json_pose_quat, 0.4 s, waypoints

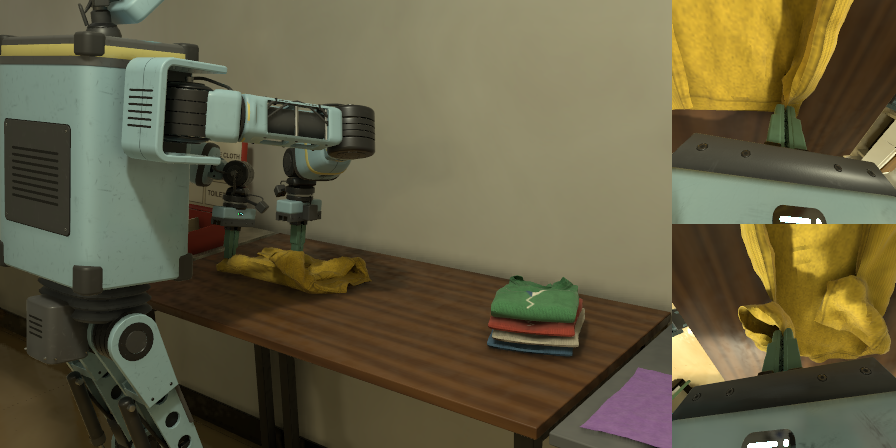R 405 -109 876, -15 0 -99, 99 4 -15, 2. L 402 137 826, -25 -1 -97, -97 0 25, 2. Base. Camera -857 -1380 1408, 72 65 -26, 66 -75 -5
{"right": {"position": [0.405, -0.109, 0.876], "rotation": [0.055, -0.691, -0.719, 0.052], "gripper": 0.002}, "left": {"position": [0.402, 0.137, 0.826], "rotation": [0.093, 0.703, -0.700, -0.087], "gripper": 0.002}, "base": [0.000, 0.000, 0.000]}

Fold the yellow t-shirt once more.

{"right": {"position": [0.445, -0.108, 0.860], "rotation": [0.084, -0.621, -0.777, 0.063], "gripper": 0.000}, "left": {"position": [0.417, 0.138, 0.820], "rotation": [0.132, 0.697, -0.694, -0.126], "gripper": 0.000}}
